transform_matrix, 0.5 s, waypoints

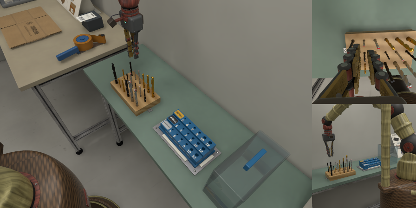R 559 429 1047, -1 -1 -100, 23 -97 0, 13. Camera 360 -275 1576, 25 59 -77, 92 -40 -1
matrix: 0.972 0.234 -0.010 0.559 0.234 -0.972 -0.007 0.429 -0.011 0.005 -1.000 1.047; gripper: 0.013

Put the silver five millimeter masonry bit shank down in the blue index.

matrix: 0.972 0.235 -0.008 0.559 0.235 -0.972 -0.006 0.429 -0.009 0.004 -1.000 0.952; gripper: 0.012
